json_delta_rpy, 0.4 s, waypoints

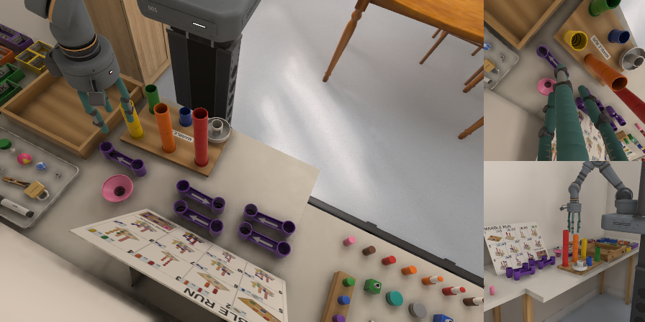R 437 10 210, 0 1 -100, -100 8 0, 57. Base. Camera 747 394 791, -49 -9 -87, -36 93 11

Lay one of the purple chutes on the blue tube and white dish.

{"arm": {"position": {"x": 14.3, "y": -11.1, "z": -127.8}, "rotation": {"roll": -0.4, "pitch": -0.6, "yaw": -3.2}}, "base": {"forward": 0.0, "left": 0.1, "turn_left": 0.0}}
